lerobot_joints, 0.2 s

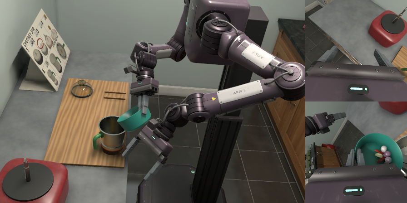R joints 11 -3 -49 101 -56 -45 -107, 298 263 276, 2 81 -58, 68 -44 -59, 7. L joints 88 132 -123 133 -13 -39 -83, 314 527 264, 56 43 -71, 61 -80 0, 110. Torso joints 884. Base. Camera 364 1357 1148, -7 -80 -60, -99 1 10
{"right_j1.pos": 11.4, "right_j2.pos": -3.5, "right_j3.pos": -49.0, "right_j4.pos": 101.5, "right_j5.pos": -56.1, "right_j6.pos": -45.3, "right_j7.pos": -107.1, "right_grip.pos": 6, "left_j1.pos": 88.3, "left_j2.pos": 131.6, "left_j3.pos": -123.3, "left_j4.pos": 133.1, "left_j5.pos": -13.5, "left_j6.pos": -38.6, "left_j7.pos": -83.2, "left_grip.pos": 100, "t1.pos": 883.9, "forward.pos": 0.0, "left.pos": 0.0, "turn_left.pos": 0.0}

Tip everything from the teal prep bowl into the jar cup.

{"right_j1.pos": 8.7, "right_j2.pos": -5.2, "right_j3.pos": -43.3, "right_j4.pos": 99.7, "right_j5.pos": -56.5, "right_j6.pos": -41.5, "right_j7.pos": -104.1, "right_grip.pos": 0, "left_j1.pos": 88.3, "left_j2.pos": 131.6, "left_j3.pos": -123.4, "left_j4.pos": 133.0, "left_j5.pos": -13.3, "left_j6.pos": -38.6, "left_j7.pos": -83.3, "left_grip.pos": 100, "t1.pos": 884.3, "forward.pos": 0.0, "left.pos": 0.0, "turn_left.pos": 0.0}
